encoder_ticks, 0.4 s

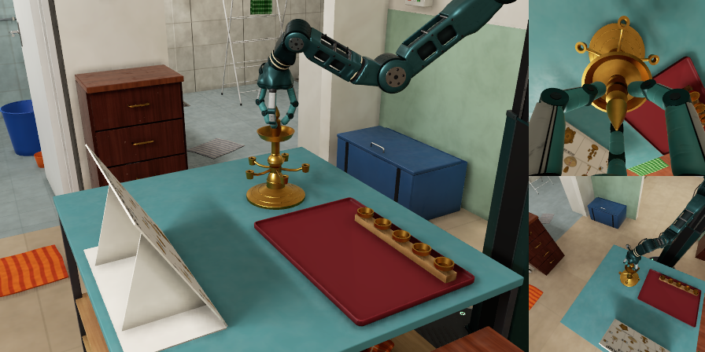R joints 0 44 76 -28 -90 -140, 633 -48 229, 0 1 -100, -68 74 0, 32, tips 0 -24 152, 21 12 152, -21 12 152. Torso joints 793. Base. Camera 809 1338 677, -9 -91 -40, -99 11 -1
2046,2545,2917,1729,1018,455,32,0,-24,152,21,12,152,-21,12,152,793,0,0,2048

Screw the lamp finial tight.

2080,2512,2985,1916,1086,175,24,0,-20,152,18,10,152,-17,10,152,793,0,0,2048
